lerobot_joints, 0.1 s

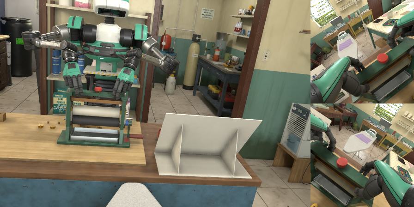R joints 77 42 -78 94 59 -58 51, 576 -88 258, 1 20 -98, 99 15 4, 46, tips 15 17 125, 24 79 126, 7 77 125, -10 43 57, -22 41 51. L joints 62 37 -58 95 50 -68 46, 573 85 257, 1 -21 -98, -99 13 -4, 46, tips 15 -17 125, 24 -79 125, 6 -77 125, -10 -42 57, -22 -41 51. Torso joints 428. Base. Camera 1789 88 630, -94 14 -31, 11 99 12
{"right_j1.pos": 76.8, "right_j2.pos": 41.6, "right_j3.pos": -77.7, "right_j4.pos": 93.9, "right_j5.pos": 59.1, "right_j6.pos": -58.3, "right_j7.pos": 51.0, "right_grip.pos": 48, "right_thumb_x.pos": 15.4, "right_thumb_y.pos": 16.5, "right_thumb_z.pos": 124.6, "right_index_x.pos": 24.0, "right_index_y.pos": 78.7, "right_index_z.pos": 125.6, "right_middle_x.pos": 6.6, "right_middle_y.pos": 76.8, "right_middle_z.pos": 124.9, "right_ring_x.pos": -10.0, "right_ring_y.pos": 42.6, "right_ring_z.pos": 57.1, "right_little_x.pos": -22.2, "right_little_y.pos": 41.2, "right_little_z.pos": 51.3, "left_j1.pos": 61.5, "left_j2.pos": 36.7, "left_j3.pos": -57.8, "left_j4.pos": 94.6, "left_j5.pos": 49.6, "left_j6.pos": -68.1, "left_j7.pos": 46.0, "left_grip.pos": 48, "left_thumb_x.pos": 14.9, "left_thumb_y.pos": -17.2, "left_thumb_z.pos": 124.5, "left_index_x.pos": 23.6, "left_index_y.pos": -79.0, "left_index_z.pos": 125.4, "left_middle_x.pos": 6.5, "left_middle_y.pos": -76.9, "left_middle_z.pos": 125.2, "left_ring_x.pos": -10.2, "left_ring_y.pos": -42.1, "left_ring_z.pos": 56.7, "left_little_x.pos": -22.3, "left_little_y.pos": -41.3, "left_little_z.pos": 51.4, "t1.pos": 427.7, "forward.pos": 0.0, "left.pos": 0.0, "turn_left.pos": 0.0}

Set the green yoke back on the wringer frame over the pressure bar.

{"right_j1.pos": 76.7, "right_j2.pos": 41.7, "right_j3.pos": -77.7, "right_j4.pos": 93.9, "right_j5.pos": 59.2, "right_j6.pos": -58.4, "right_j7.pos": 51.0, "right_grip.pos": 53, "right_thumb_x.pos": 15.4, "right_thumb_y.pos": 13.7, "right_thumb_z.pos": 124.6, "right_index_x.pos": 24.0, "right_index_y.pos": 79.6, "right_index_z.pos": 125.6, "right_middle_x.pos": 6.6, "right_middle_y.pos": 78.8, "right_middle_z.pos": 124.9, "right_ring_x.pos": -10.0, "right_ring_y.pos": 41.6, "right_ring_z.pos": 60.1, "right_little_x.pos": -21.1, "right_little_y.pos": 39.8, "right_little_z.pos": 55.8, "left_j1.pos": 61.5, "left_j2.pos": 36.8, "left_j3.pos": -57.8, "left_j4.pos": 94.7, "left_j5.pos": 49.6, "left_j6.pos": -68.1, "left_j7.pos": 45.9, "left_grip.pos": 54, "left_thumb_x.pos": 14.9, "left_thumb_y.pos": -13.9, "left_thumb_z.pos": 124.5, "left_index_x.pos": 23.6, "left_index_y.pos": -81.0, "left_index_z.pos": 125.4, "left_middle_x.pos": 6.5, "left_middle_y.pos": -78.9, "left_middle_z.pos": 125.2, "left_ring_x.pos": -10.2, "left_ring_y.pos": -41.1, "left_ring_z.pos": 60.7, "left_little_x.pos": -21.3, "left_little_y.pos": -40.3, "left_little_z.pos": 54.4, "t1.pos": 427.7, "forward.pos": 0.1, "left.pos": 0.0, "turn_left.pos": 0.0}
